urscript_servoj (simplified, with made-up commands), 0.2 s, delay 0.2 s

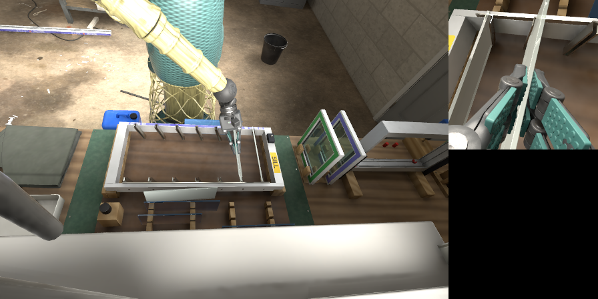R joints 127 -2 56 118 60 45 141, 606 260 905, 54 31 -78, 5 -94 -34, 5. Torso joints 563. Base. Camera 1126 93 1648, -56 13 -82, 2 99 15
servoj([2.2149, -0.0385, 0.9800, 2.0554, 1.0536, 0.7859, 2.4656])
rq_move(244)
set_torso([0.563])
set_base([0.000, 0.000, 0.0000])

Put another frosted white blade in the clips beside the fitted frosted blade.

servoj([2.1465, -0.0799, 0.9682, 2.0357, 0.9692, 0.8314, 2.5361])
rq_move(255)
set_base([0.000, 0.000, 0.0001])
